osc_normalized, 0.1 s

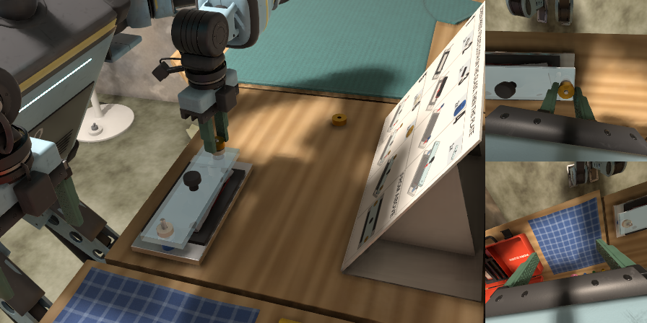R 359 -261 192, 0 0 -100, 0 100 0, 110. L 360 152 69, 0 0 -100, 12 99 0, 29. Camera 799 -549 635, -39 70 -60, 90 42 -9

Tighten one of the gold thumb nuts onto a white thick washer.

[0.000, 0.000, 0.000, 0.000, 0.000, 0.000, -1.00, 0.000, 0.000, 0.000, 0.000, 0.000, -0.041, 0.56]
